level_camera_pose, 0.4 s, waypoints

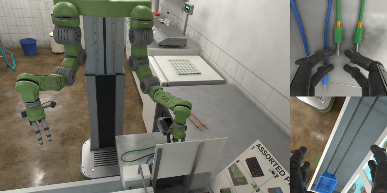R -433 713 725, 0 100 1, 62 0 -79, 126, tips 18 -74 147, 18 74 147, -18 74 147, -18 -74 147. L 226 829 787, 0 100 0, -38 0 93, 21, tips 18 18 146, 18 -18 147, -18 -18 147, -18 19 147. Base. Camera 1694, 5 55 83, 100 -8 0
R392678431500600501562500421126t500500500i500500500m500500500r500500500 L556707447500600500462500593021t500500500i500500500m500500500r500500500 B500500500

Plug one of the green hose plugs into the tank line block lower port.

L543707441500600500462500593021t500500501
